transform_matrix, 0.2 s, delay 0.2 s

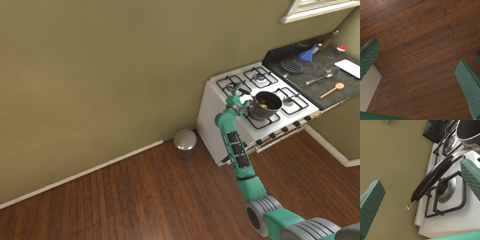R 433 -637 1077, 26 -96 -4, -70 -16 -69, 104. L 275 424 983, 2 0 -100, 63 -78 1, 104. Base. Head -37 58. Camera 255 -41 1602, 42 -32 -85, -60 -80 0
right matrix: -0.662 -0.702 0.262 0.433 -0.211 -0.161 -0.964 -0.637 0.719 -0.693 -0.041 1.077; gripper: 0.104
left matrix: 0.776 0.631 0.017 0.275 0.631 -0.776 -0.001 0.424 0.013 0.012 -1.000 0.983; gripper: 0.104
base: 0.000 0.000 0.000
head: -0.648 1.019

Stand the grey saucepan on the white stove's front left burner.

right matrix: -0.663 -0.702 0.260 0.426 -0.208 -0.161 -0.965 -0.610 0.719 -0.694 -0.039 1.113
left matrix: 0.776 0.631 0.018 0.275 0.631 -0.776 -0.002 0.424 0.013 0.012 -1.000 0.983
